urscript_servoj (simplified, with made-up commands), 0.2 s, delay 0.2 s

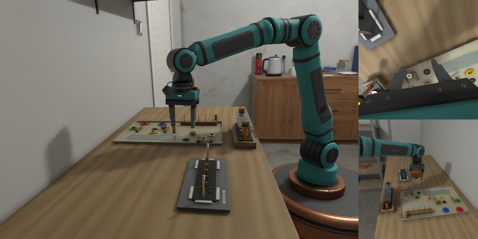R joints -16 13 90 1 75 134, 765 202 896, 2 2 -100, 88 -48 0, 66. Camera 871 1058 1160, -10 -96 -27, -99 12 -5
servoj([-0.2741, 0.2324, 1.5747, 0.0175, 1.3085, 2.3403])
rq_move(101)

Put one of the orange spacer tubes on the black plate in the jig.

servoj([-0.1218, 0.2214, 1.5903, 0.0026, 1.3219, 2.2940])
